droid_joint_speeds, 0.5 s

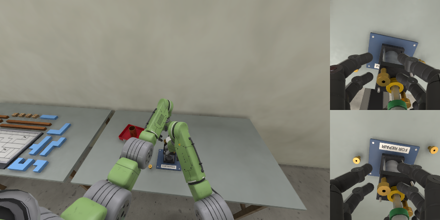R joints -24 -5 57 63 125 138 51, 507 -13 177, 12 2 -99, -18 98 0, 38, tips 18 -27 146, 18 27 147, -18 28 146, -18 -28 147. L joints -14 38 38 20 138 127 -111, 619 53 176, -12 -2 -99, 18 -98 0, 38, tips 19 27 147, 18 -27 147, -18 -28 146, -18 28 147. Torso joints 839. Base. Camera 120 8 845, 76 7 -64, 10 -100 0

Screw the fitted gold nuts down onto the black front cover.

[0.12, -0.21, 0.19, 0.03, 0.12, -0.02, -0.77, 0.81, 0.000, 0.014, 0.000, 0.000, -0.015, 0.000, 0.000, -0.013, 0.000, 0.000, 0.014, 0.000, 0.10, 0.03, -0.12, 0.15, 0.05, 0.02, 0.61, 0.86, 0.000, -0.021, 0.000, 0.000, 0.022, 0.000, 0.000, 0.023, 0.000, 0.000, -0.024, 0.000, 0.000, 0.000, 0.000, 0.000]
